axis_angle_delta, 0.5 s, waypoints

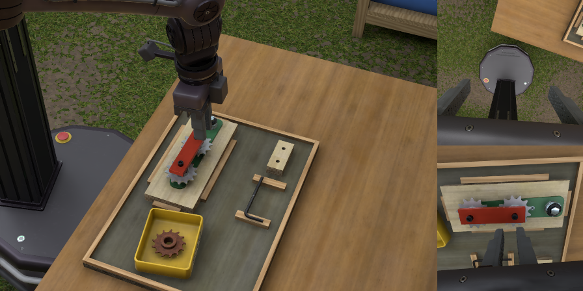R 430 -342 104, 7 -2 -100, 19 98 0, 17. L 307 -9 314, 0 0 -100, 0 -100 0, 110. Camera 566 -1182 956, -9 68 -72, 99 14 1

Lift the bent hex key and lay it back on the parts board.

right position: 4.9 -4.4 -0.3; rotation: -0.25 -0.18 0.95 60.1; gripper: 1.2
left position: 0.0 0.0 0.0; rotation: -0.75 -0.66 0.09 0.1
